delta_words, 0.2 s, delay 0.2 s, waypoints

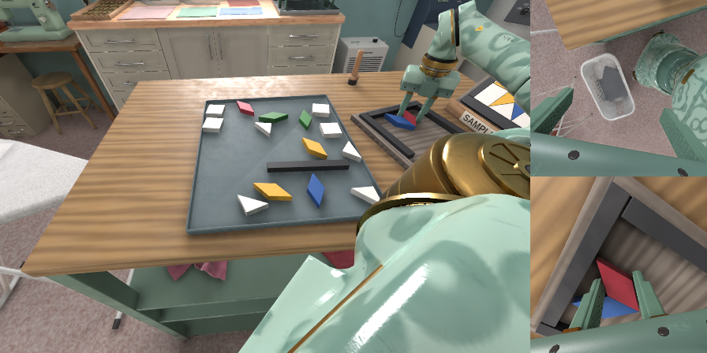R 401 348 541, 1 100 0, 91 -1 -42, 37. L -274 150 51, 0 100 1, 91 0 -43, 110. Base. Head -50 48. Camera 1310, 0 74 67, 100 0 0

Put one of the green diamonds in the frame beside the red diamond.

R right 1 up 12 cw 1 L tipaway 0 B500500500
